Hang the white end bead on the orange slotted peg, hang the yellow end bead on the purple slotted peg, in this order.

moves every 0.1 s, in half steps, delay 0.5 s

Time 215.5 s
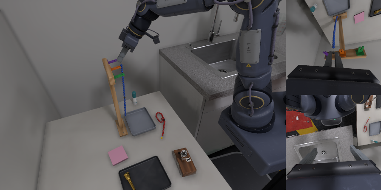C540 R619548434500600500403500476110e684510396 L470581406443582497503499400009e562515357

L505498495500486500500
hold
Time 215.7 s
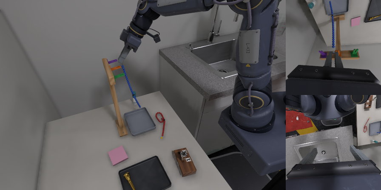C540 R619548434500600500403500476110e684510396 L471581403444582490517500401009e561515358

L502496498500498502500
hold
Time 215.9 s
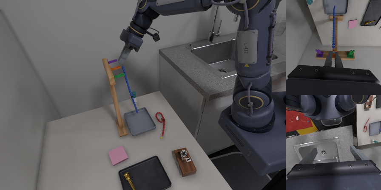C540 R619548434500600500403500476110e684510396 L472581402445582484528500404009e560516359

L504498499
L504498499
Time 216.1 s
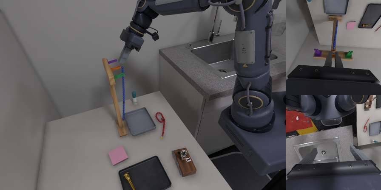C540 R619548434500600500403500476110e684510396 L472581401446582481533500406009e559516359

hold
hold
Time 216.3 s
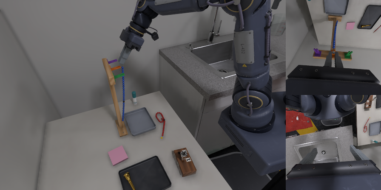C540 R619548434500600500403500476110e684510396 L472581401446582480534500406009e558516359

hold
hold
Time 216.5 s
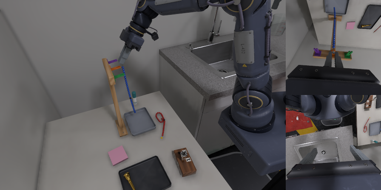C540 R619548434500600500403500476110e684510396 L472581401446582480534500406009e559516359

hold
hold
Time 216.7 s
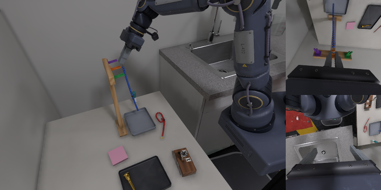C540 R619548434500600500403500476110e684510396 L472581401446582480534500406009e559516359

hold
hold
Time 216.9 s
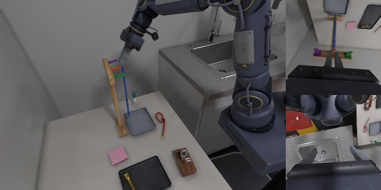C540 R619548434500600500403500476110e684510396 L472581401446582480534500406009e559516359

hold
hold
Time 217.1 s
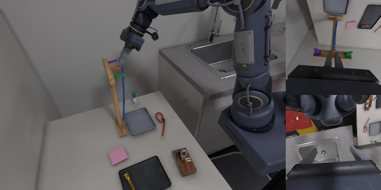C540 R619548434500600500403500476110e684510396 L472581401446582480534500406009e559516359

hold
hold
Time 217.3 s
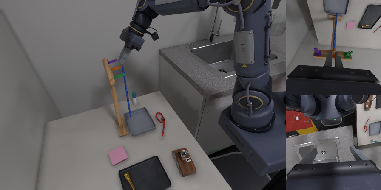C540 R619548434500600500403500476110e684510396 L472581401446582480534500406009e559516359

hold
hold
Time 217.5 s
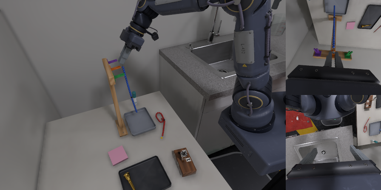C540 R619548434500600500403500476110e684510396 L472581401446582480534500406009e559516359

hold
hold
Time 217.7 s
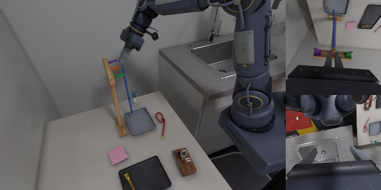C540 R619548434500600500403500476110e684510396 L472581401446582480534500406009e559516359

hold
hold
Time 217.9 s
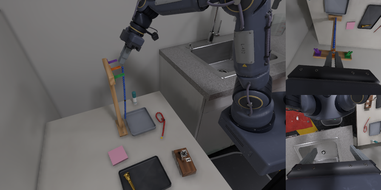C540 R619548434500600500403500476110e684510396 L472581401446582480534500406009e559516359

hold
hold
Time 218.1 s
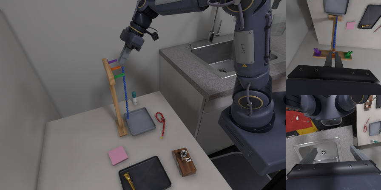C540 R619548434500600500403500476110e684510396 L472581401446582480534500406009e559516359

hold
hold
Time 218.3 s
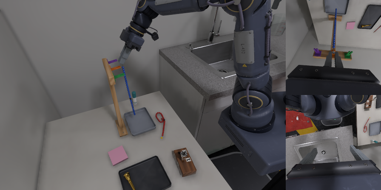C540 R619548434500600500403500476110e684510396 L472581401446582480534500406009e559516359

hold
hold
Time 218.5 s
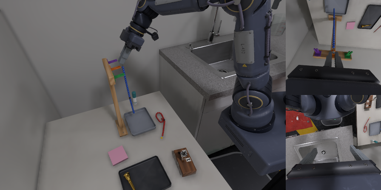C540 R619548434500600500403500476110e684510396 L472581401446582480534500406009e559516359

hold
hold
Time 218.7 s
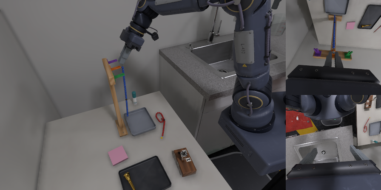C540 R619548434500600500403500476110e684510396 L472581401446582480534500406009e559516359

hold
hold
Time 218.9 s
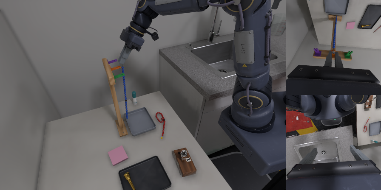C540 R619548434500600500403500476110e684510396 L472581401446582480534500406009e559516359

hold
hold
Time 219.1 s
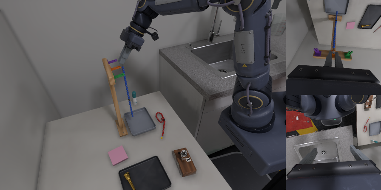C540 R619548434500600500403500476110e684510396 L472581401446582480534500406009e559516359

hold
hold
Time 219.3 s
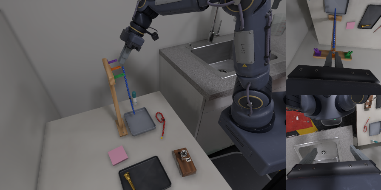C540 R619548434500600500403500476110e684510396 L472581401446582480534500406009e559516359

hold
hold
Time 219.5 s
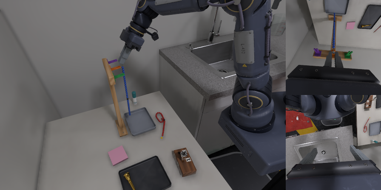C540 R619548434500600500403500476110e684510396 L472581401446582480534500406009e559516359

hold
hold
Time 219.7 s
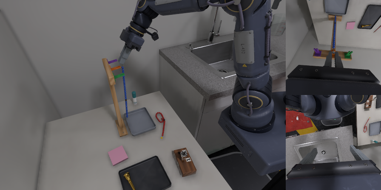C540 R619548434500600500403500476110e684510396 L472581401446582480534500406009e559516359

hold
hold
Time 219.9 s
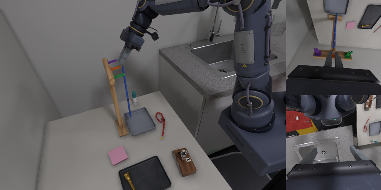C540 R619548434500600500403500476110e684510396 L472581401446582480534500406009e559516359

hold
hold
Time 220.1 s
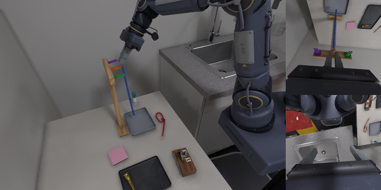C540 R619548434500600500403500476110e684510396 L472581401446582480534500406009e559516359

hold
hold
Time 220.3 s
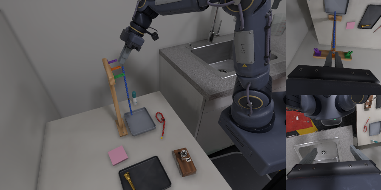C540 R619548434500600500403500476110e684510396 L472581401446582480534500406009e559516359

hold
hold
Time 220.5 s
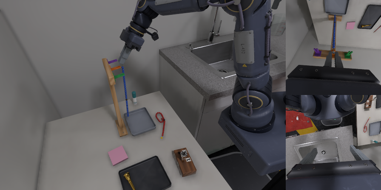C540 R619548434500600500403500476110e684510396 L472581401446582480534500406009e559516359

hold
hold
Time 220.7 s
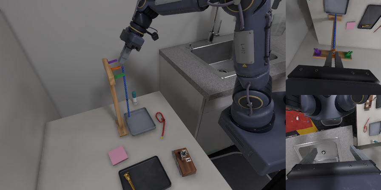C540 R619548434500600500403500476110e684510396 L472581401446582480534500406009e559516359

hold
hold
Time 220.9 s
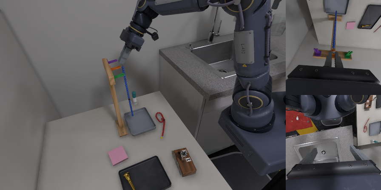C540 R619548434500600500403500476110e684510396 L472581401446582480534500406009e559516359

L502500498
L502502498
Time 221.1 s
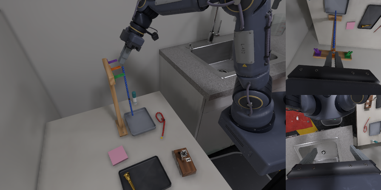C540 R619548434500600500403500476110e684510396 L472581401446582480534500406009e559516359

L499504496
L495504495
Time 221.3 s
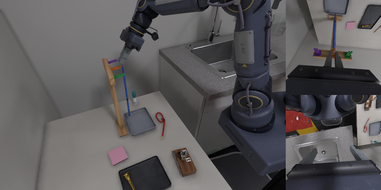C540 R619548434500600500403500476110e684510396 L472581401446582480534500406009e559516359

L489504494
L486502492
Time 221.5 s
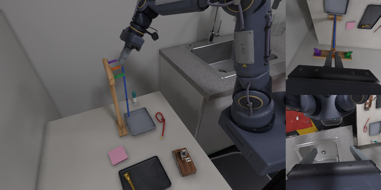C540 R619548434500600500403500476110e684510396 L472581401446582480534500406009e559516359

L484500493
L486500492
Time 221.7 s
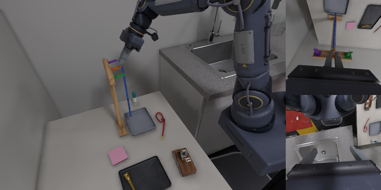C540 R619548434500600500403500476110e684510396 L471581401446582480534500406009e558516359

L488500492
L493500493
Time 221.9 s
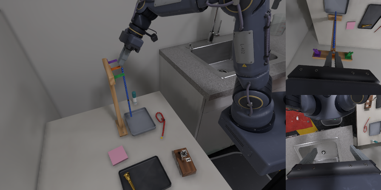C540 R619548434500600500403500476110e684510396 L470582401446582480534500406009e558516360

L499500496
hold
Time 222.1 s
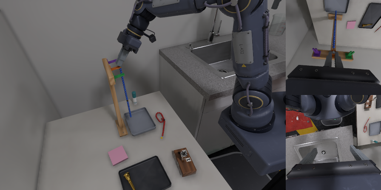C540 R619548434500600500403500476110e684510396 L468582400446582480534500406009e557517360

hold
hold
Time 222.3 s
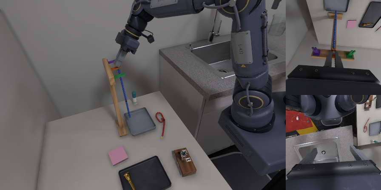C540 R619548434500600500403500476110e684510396 L467583400446582480534500406009e556517361

hold
hold
